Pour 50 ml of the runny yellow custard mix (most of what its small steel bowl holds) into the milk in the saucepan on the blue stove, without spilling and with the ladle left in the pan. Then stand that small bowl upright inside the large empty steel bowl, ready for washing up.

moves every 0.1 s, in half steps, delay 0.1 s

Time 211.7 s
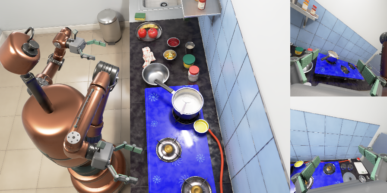C559 R477748317593529478491459409138e441727415 L415784499595507468471472408138e313854540

hold
R506498502496500501500
R515494507490502503500
R531488515479504506500
R547480522470506509500
R568472531458508513500
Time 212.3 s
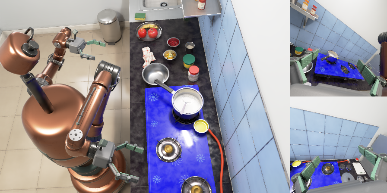C559 R481746319592529474491452413138e445732420 L415784499595507468471472408138e313854540

R588466540446510516500
R605460546437512519500
R617458552430512519500
R623456554428514518500
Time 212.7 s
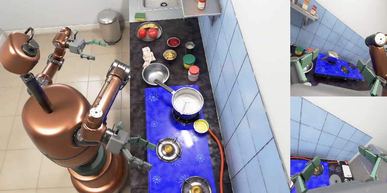C559 R496740326587528459493425434138e458754434 L415784499595507468472472408138e313854540

R625456555430514514500
R627456554428514512500
R629458554428514507500
R630460553427512505500
